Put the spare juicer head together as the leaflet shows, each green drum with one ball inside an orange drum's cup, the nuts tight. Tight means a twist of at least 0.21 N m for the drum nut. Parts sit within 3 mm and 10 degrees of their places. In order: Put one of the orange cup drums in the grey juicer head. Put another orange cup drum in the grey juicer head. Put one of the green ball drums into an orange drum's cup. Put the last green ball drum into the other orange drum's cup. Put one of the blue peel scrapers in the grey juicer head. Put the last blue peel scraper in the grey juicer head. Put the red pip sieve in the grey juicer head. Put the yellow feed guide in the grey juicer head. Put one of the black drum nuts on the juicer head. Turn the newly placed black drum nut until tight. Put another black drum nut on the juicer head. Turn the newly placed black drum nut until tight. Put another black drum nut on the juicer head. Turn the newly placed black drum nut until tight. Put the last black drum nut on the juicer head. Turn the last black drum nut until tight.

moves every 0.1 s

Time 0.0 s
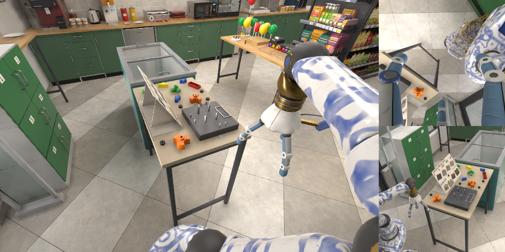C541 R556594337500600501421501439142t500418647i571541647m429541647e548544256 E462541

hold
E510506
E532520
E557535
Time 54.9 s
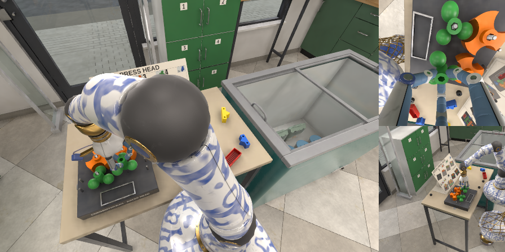C551 R439639324506600500491501600021t500481646i515508646m484508646e494536283 E479551

R500519500
R500518500
R500515500
R500513500
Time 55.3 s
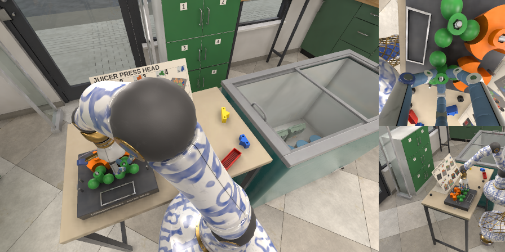C551 R439646324506600499491501600021t500481646i515508646m484508646e490537284 E479551

R500509500m520487488
R500505500
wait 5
Rt500509496i491494495m510493495
Rt500501500i499500500m501500500
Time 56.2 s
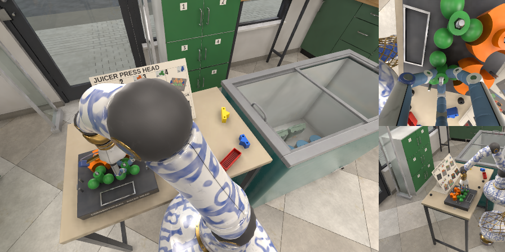C551 R439649324506600500491501600021t500481646i516508646m484509646e489538284 E479551

R499499501t500499500i501500500m499500500
Rt500499500i501501500m499501500
R500498500t500498499i502501499m499501499
R500497500t500498499m499501499
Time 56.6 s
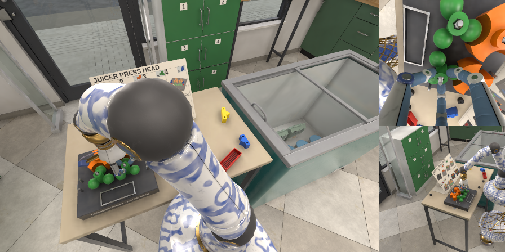C551 R439648324506600500491501600026t500478646i517509645m481510647e489538284 E479551

R501492501500499500500t500491500i507505501m492505500
R503488502500498500500t500496500i504502501m496503500
R507487506499495500500t500493500i508505501m493505500
R512490511499490500500t500495500i507504500m494504500
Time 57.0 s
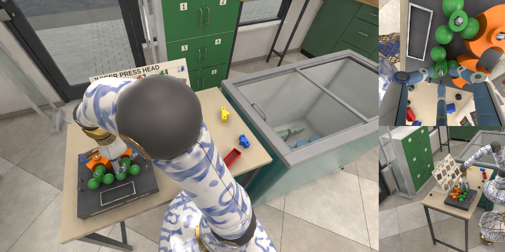C551 R441644325505600499485502599040t500471646i524513646m475514646e491537284 E479551

R519494519499484500500i506504500m495503500
R526498526499479501500m497502500
R533502533499473501500t500498500
R537506538499469501500
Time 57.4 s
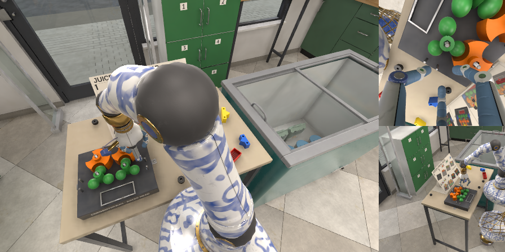C551 R452643337504600499454502589050t500467646i528516646m471516647e496535288 E479551

R540508540499466501500
R541510542499465501500
R542511542499465501500
R542513542499464501500
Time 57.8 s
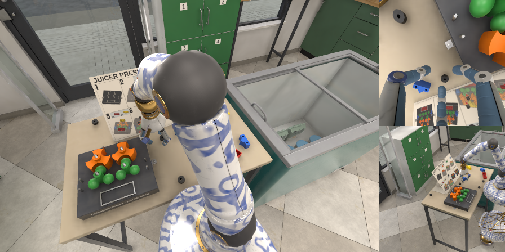C551 R469648354502600499417502556050t500466646i528516646m471516647e500536296 E479551

R540513540500465502500
R539514539500467501500
R536514535500470501500
R530513531501474501500
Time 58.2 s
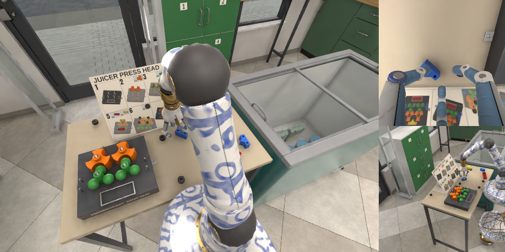C551 R485654370500600499401500513050t500466646i528516646m471516647e503540308 E479551

R522512523501480501500
R515511515501487500500e500507513
R508509508500493500500
R503506504500497500500
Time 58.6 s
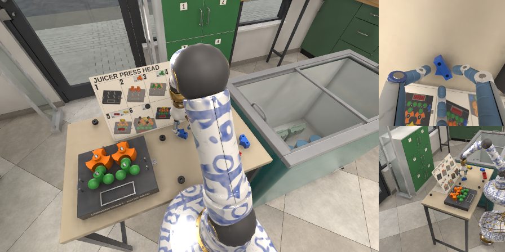C551 R490658376499600499400499496050t500466646i528516646m471516647e505543315 E479551

R502503501
hold
hold
hold
hold
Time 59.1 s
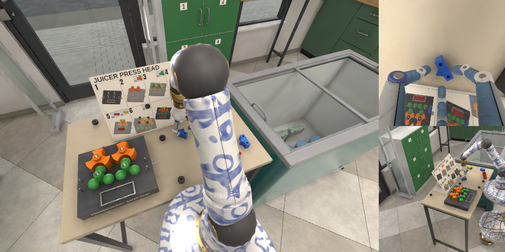C551 R491659376499600499400499496050t500466646i528516646m471516647e505543315 E479551

R498503499
R498506499501499499500
R498510500
R499513500500500500500t500502500i498499500m502499500
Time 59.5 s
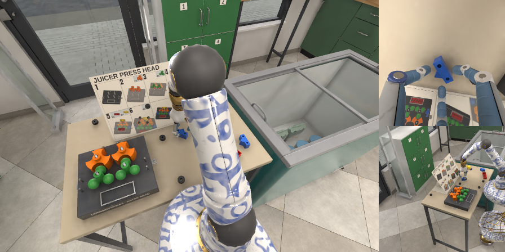C551 R490661376500600500400500495050t500466646i528516646m471516647e504544316 E479551

R500513500t500507500i494496500m507496500
R501511500t500511500i490494500m510494500
R500507500t500511500i490494500m510494500
R500505500t500503500i499500500m502499499
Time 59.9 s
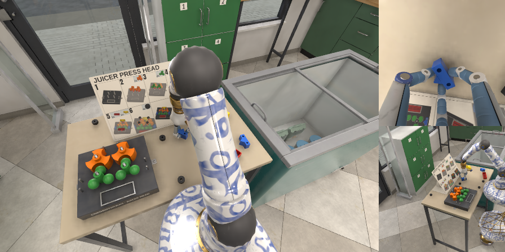C551 R490666376500600499400500496032t500476646i520512646m479512647e503546319 E479551

Rt500505498i493496497m508496497
Rt500510495i485492492m515492492
Rt500514494i481489490m519490491
Rm516492492
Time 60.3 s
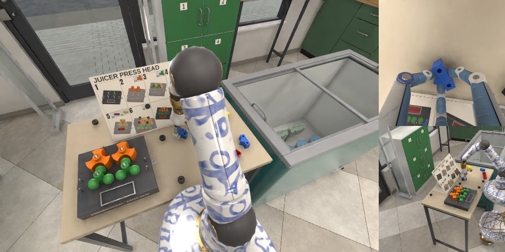C551 R490666376500600500400500496022t500481644i519511645m485506644e503546319 E479551

Ri481489490m514495493
Rm514495493
Rm515495493
Rt500511495i480488489
Rm516495492
hold
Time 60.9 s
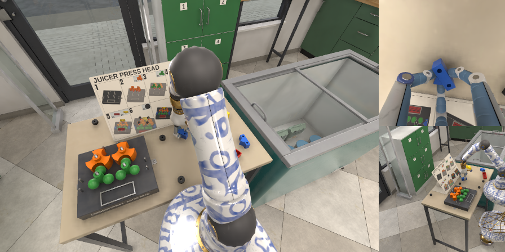C551 R490666376500600500400500496022t500481644i518511645m485506644e503546319 E479551

R500498500i479487488m517495491
R499491499
R497483497
R492476493500502500500
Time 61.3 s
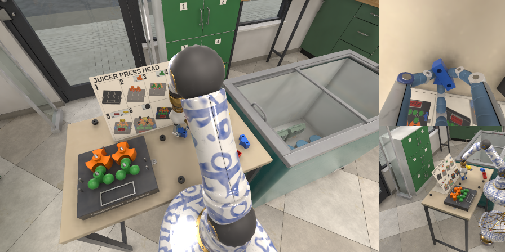C551 R489662375500600500400500496021t500481644i519510645m485506644e503545317 E479551

R486472489500504500500
R476470482500506500500
R467469475500507500500
R458471469499509500500t500512495m517496492
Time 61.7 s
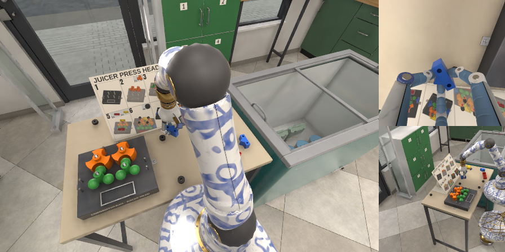C551 R478649367500600500400500505021t500481644i519510645m485506644e503539307 E479551

R453473465499511501500
R449476462499512501500
R447478460499512501500
R446481460499512500500
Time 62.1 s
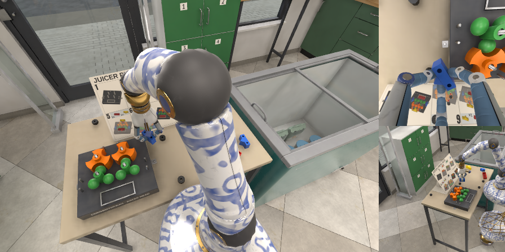C551 R459640353499600500402499520021t500482645i519510646m486507644e501536296 E479551

R446484460499512500500
R446486460499512501500
R447489460499512501500
R447493459499513501500m517497492e478506489
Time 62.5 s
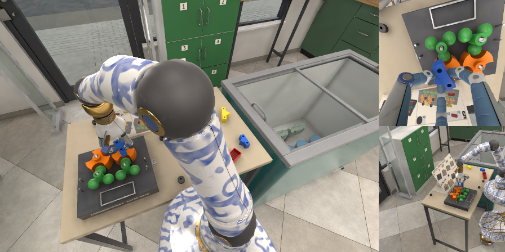C551 R434634334499600499408500539021t500482645i519510646m486507644e496536291 E479551

R447496460499513501500
R448499461499512501500
R450503463500511501500
R455508467500510501500
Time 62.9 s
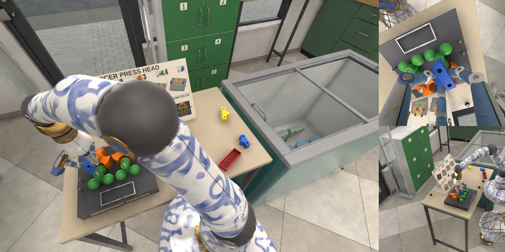C551 R413634317499600498416500554021t500482645i519511646m486507644e484541287 E479551

R461511471500509501500
R472515479499507501500
R481518486499504501500
R490518493500502501500
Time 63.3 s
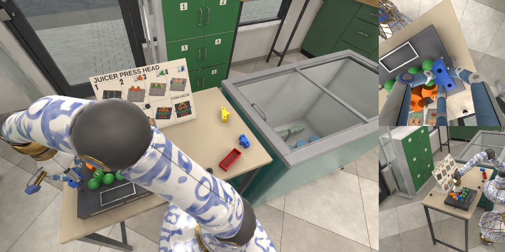C551 R403640310498600498420500561021t500482645i519511646m486507644e475546285 E479551

R495516497
R499513499
R500509500
hold
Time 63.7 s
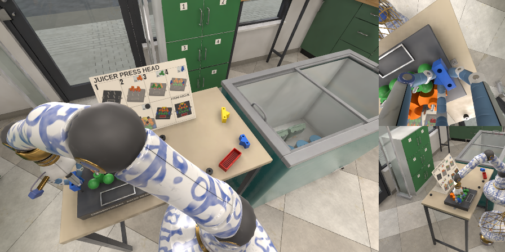C551 R401646309498600498421500561021t500482645i519511646m486507644e472548285 E479551

hold
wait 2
Rt501511495m517498492
R500500500
hold
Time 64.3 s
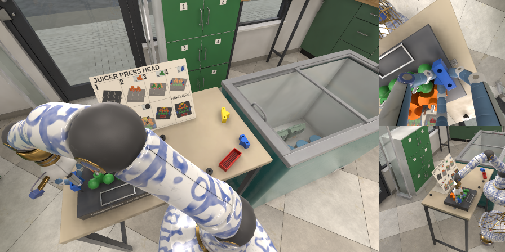C551 R401646309498600498421499561021t500482644i519511646m486508644e472548285 E479551

hold
R500502500499502501500
R501504500499504501500
R501506501
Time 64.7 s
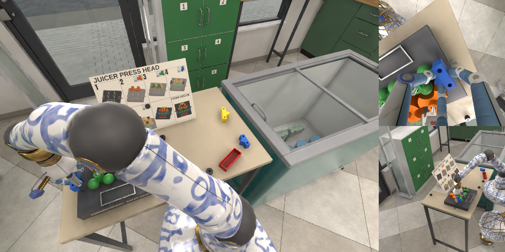C551 R401647309497600497422499563021t500482644i519511646m486508644e472548286 E479551

R501506501
R500506500t501510495i478487487m516498493
R500506500
R500505500
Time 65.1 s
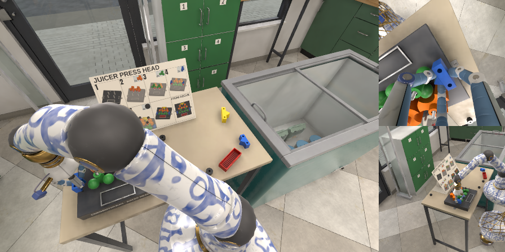C551 R402650309497600497423499564021t500482644i519511646m486508644e472549286 E479551

R500504500
R500502500
hold
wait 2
Rt501510495i477488486
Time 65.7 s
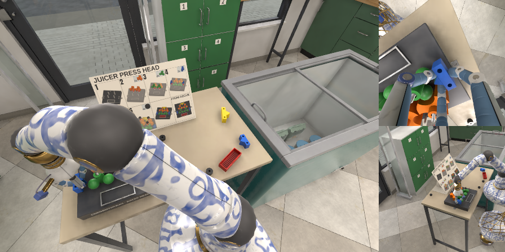C551 R402651309497600497423499564021t500482644i519511646m486508644e471549286 E479551

Rt501509495m515498493
Rt501509495
Rt501509496
R500500500
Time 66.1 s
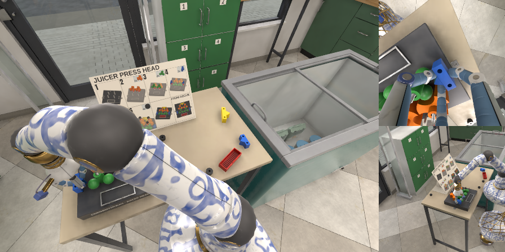C551 R402651309497600497423499564021t500482644i519511646m486508644e471549286 E479551

R500501500
R500503500
R500505500
R500507500
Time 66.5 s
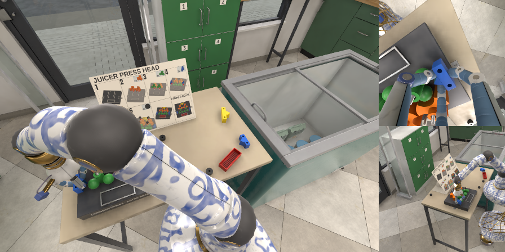C551 R402652309497600497423499564021t500482644i519511646m486508644e471550286 E479551

R500508500t501509496m516499494
R500508500t501509496
R500506500t501509496
R500503500t501507497i483490490m511497495
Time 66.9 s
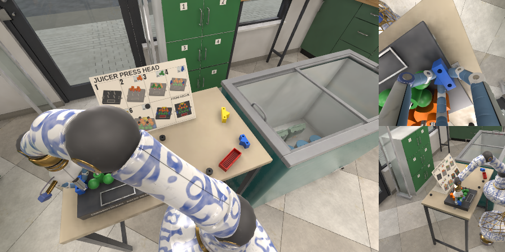C551 R402655309497600497423499564022t500482644i519511646m486508645e470551287 E479551

Rt500502499i494496497m504500498
R500500500t500499500i500501500m499500500
R500499500t500499500i501501500m499501500
Rt500498500i501501500m498502500
R500498500t500498500i501501500m498502500
R500496500t500496500i502502500m497503500
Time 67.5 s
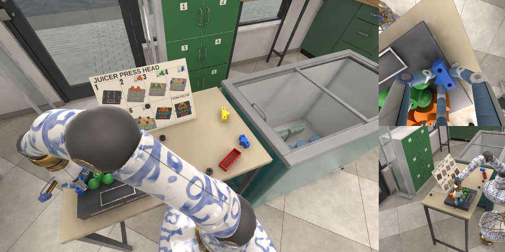C551 R402655309497600497423499564027t500479645i521512646m483508645e470551287 E479551

R500489500t500496500m497503500
R500482500i501501500m498501500
R502478500500501500500t500500499
R504476501t500497501i502501500m495503501
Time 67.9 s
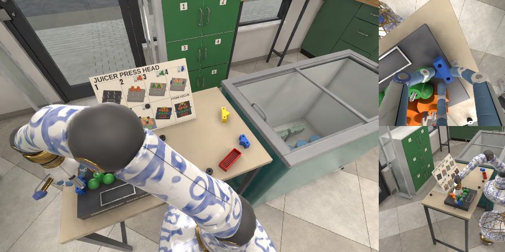C551 R402649309496600497424499564033t500476645i523514646m481510645e472549286 E479551

R510477503500502500500t500493501i505503500m492505501
R517479506500503500500t500492502m492505502
R529484510499506499500t500494501i504502500m494504501
R540487514499508499500
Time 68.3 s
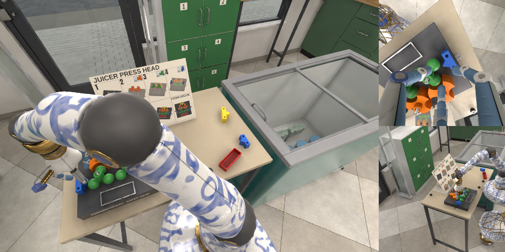C551 R407641311496600497426499567046t500469646i527516646m474515646e480543285 E479551

R551491517500510499500
R558493520500511499500
R562497521500512499500
R564500522499512498500
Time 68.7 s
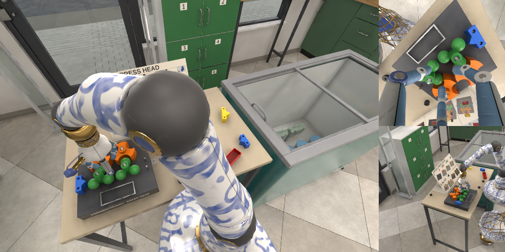C551 R432637319496600498438499579050t500467646i528517646m471516646e496535284 E479551

R565502521499512498500
R565503521500512498500
R564505522500513499500
R564507522500513499500
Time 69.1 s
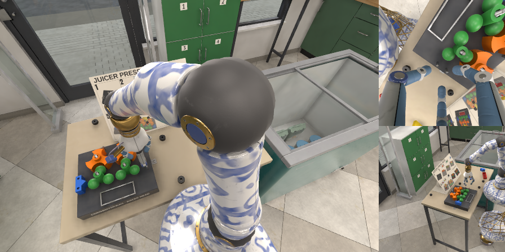C551 R455638327497600498451500587050t500467646i528517646m471516646e510531283 E479551

R564508522500512498500
R565508522500512498500
R565509522500513498500
R565510522500513498500
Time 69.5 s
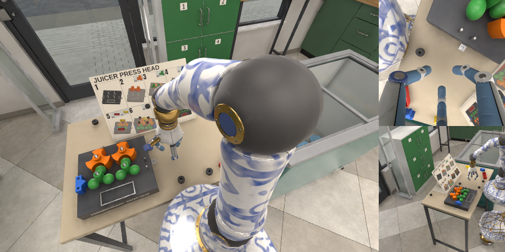C551 R485642337497600498470501595050t500467646i528517646m471516646e519530282 E479551

R565510522500512498500
R565510522500512498500
R565511523500513498500
R564511523501513499500e491504522
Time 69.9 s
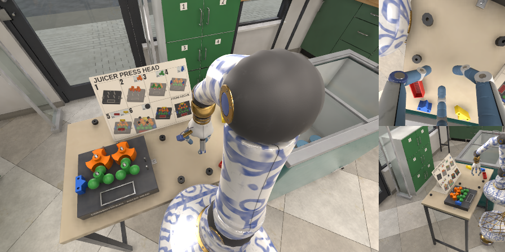C551 R512646346498600498487502599050t500467646i528517646m471516646e520530286 E479551

R565511523501512498500
R565511523501512498500
R565512523501512498500
R562512522501512498500
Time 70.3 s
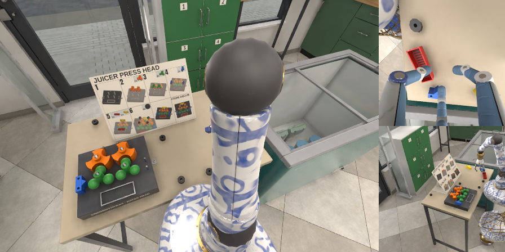C551 R535650354498600498503502600050t500467646i528517646m471516646e517534300 E479551

R556512519501511498500
R548512517500509499500
R536512513500506499500
R524511509501504499500
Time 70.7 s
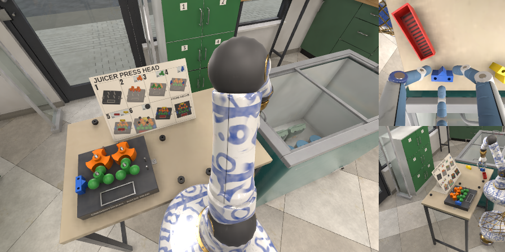C551 R557655361498600498517502598050t500467646i528517646m471516646e520540315 E479551

R513509505501502499500
R507507502501501499500
R502504501
hold
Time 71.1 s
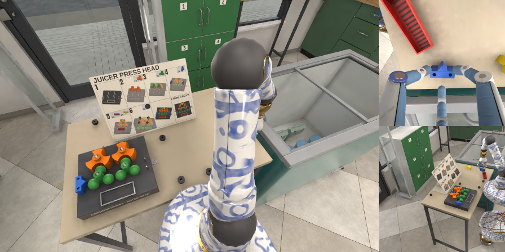C551 R562659363499600499520501598050t500467646i528517646m471516646e521542318 E479551

R500500500
hold
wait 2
R500503501500501500500
R500506502
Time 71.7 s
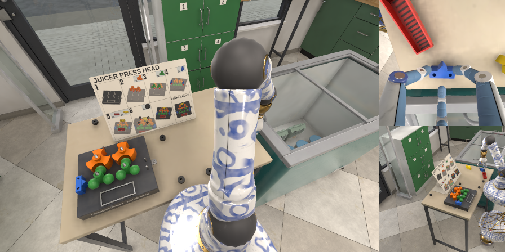C551 R562660363499600499521501598050t500467646i528517646m471516646e521543319 E479551

R500509502
R500511501t500502500i499499500m502499500
R500511500t500508500i494496500m507496500
R500510500t500511500i491494500m510494500
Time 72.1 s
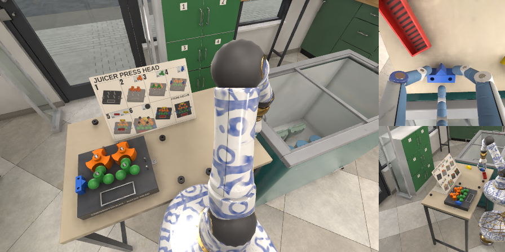C551 R562664364499600499521501598046t500470646i527516646m473515646e522545321 E479551

R500507500t500511500i490494500m510494500
R500504500t500501500i498499500m502499500
R500502500t500506498i492495497m509495497
Rt500512494i485492492m516491491
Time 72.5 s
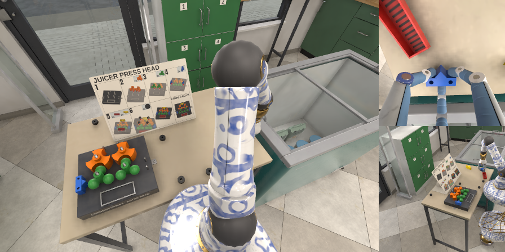C551 R562666364499600499521501598030t500478646i520511646m480511647e522546323 E479551

Rt500517492i480489489m521488488
Ri483493491m520488488
Rt500514494m521486488
Ri484495493
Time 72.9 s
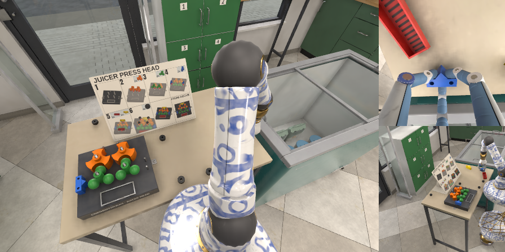C551 R562666364499600499521501598021t500482644i515506644m482511646e522546323 E479551

hold
Ri484496493
Rm520485487
hold
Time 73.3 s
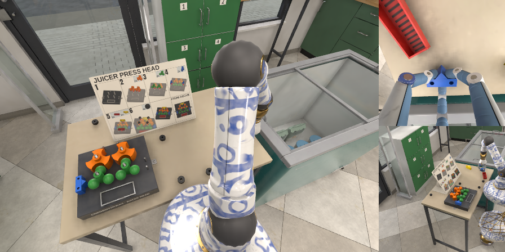C551 R562666364499600499521501598021t500482645i515507644m482511646e522546323 E479551

R500498499
R499491499
R496482498
R490475497i484497492m520485487
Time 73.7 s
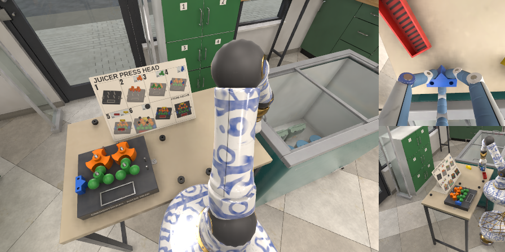C551 R561663363499600500521501598021t500482645i515507644m482511646e522544320 E479551

R483472494
R471471491500500499500
R460472487
R449477484
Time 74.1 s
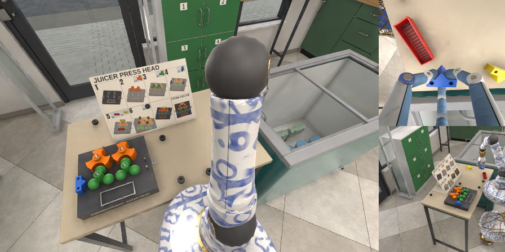C551 R552652361500600500521500598021t500482645i514508644m481511646e517536306 E479551

R442481482
R438486480499500500500i484498493m520484487
R436489480
R435492480499499500500
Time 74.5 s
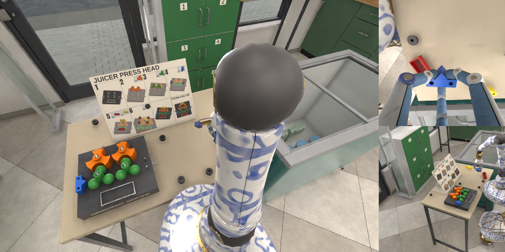C551 R529645353501600500521499598021t500482645i514508644m481511646e519531289 E479551

R435494480
R435497480500500500500
R435498480500500500500
R433499479t499513494i486498494
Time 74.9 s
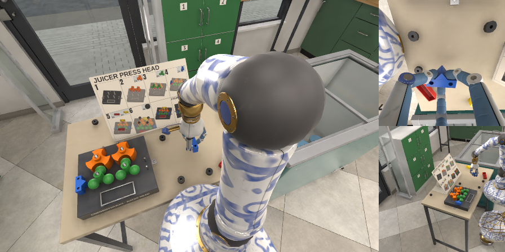C551 R498643344502600501520499598021t500482645i513508644m480510646e519530283 E479551

R434500479
R436502480499500500500
R438502482500499500500e470505501
R444503483
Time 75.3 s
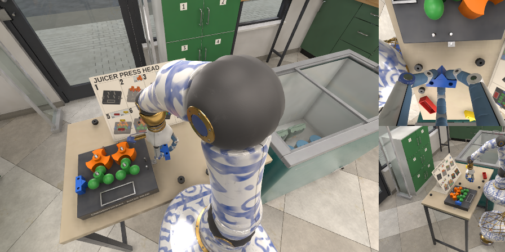C551 R472643335504600500519499598021t500483645i513509644m480510646e509531283 E479551

R451503485t499512494i487498494m522486486
R464504489
R476504493
R487503496
